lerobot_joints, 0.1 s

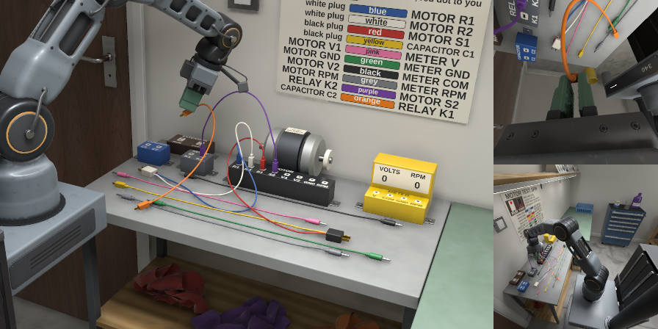R joints 21 34 86 14 80 32, 499 -116 1012, -22 35 -91, -85 -53 1, 11. Torso joints 517. Base. Camera -733 -807 1492, 84 36 -41, 41 -91 3
{"j1.pos": 20.6, "j2.pos": 33.9, "j3.pos": 86.3, "j4.pos": 14.5, "j5.pos": 80.1, "j6.pos": 32.3, "grip.pos": 11, "t1.pos": 517.3, "forward.pos": 0.0, "left.pos": 0.0, "turn_left.pos": 0.0}

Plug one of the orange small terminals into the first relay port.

{"j1.pos": 12.9, "j2.pos": 29.5, "j3.pos": 94.0, "j4.pos": 11.3, "j5.pos": 62.8, "j6.pos": 53.9, "grip.pos": 0, "t1.pos": 517.3, "forward.pos": 0.1, "left.pos": 0.0, "turn_left.pos": 0.0}
